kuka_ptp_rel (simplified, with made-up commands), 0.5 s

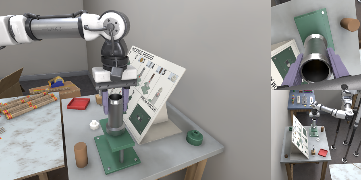R joints -59 89 85 114 -92 -95 -118, 689 15 943, 0 -1 -100, -89 45 0, 44. Torso joints 655. Base. Camera 412 -289 1192, 70 58 -42, 66 -75 5

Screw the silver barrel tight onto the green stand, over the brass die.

PTP_REL {A1 0.25, A2 0.00, A3 -0.35, A4 -0.17, A5 -0.09, A6 -0.66, A7 53.14}
GRIP(33.8)
SET_torso({t1 -2.7})
